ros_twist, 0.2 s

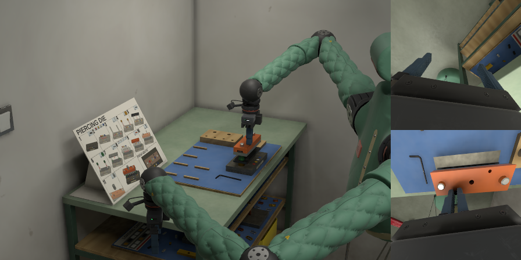R 478 -414 133, 0 0 -100, -29 -96 0, 8. L 814 92 -3, 0 0 -100, 0 -100 0, 110. Base. Camera 681 1643 960, 0 -94 -35, -100 0 0

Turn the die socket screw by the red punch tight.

right_twist: {linear: {x: -0.004, y: -0.001, z: -0.001}, angular: {x: 0.00, y: 0.01, z: -2.00}}
right_gripper: {position: 0.000}
left_twist: {linear: {x: 0.000, y: 0.000, z: 0.000}, angular: {x: 0.00, y: 0.00, z: 0.00}}
left_gripper: {position: 0.110}
cmd_vel: {linear: {x: 0.000, y: 0.000}, angular: {z: 0.00}}
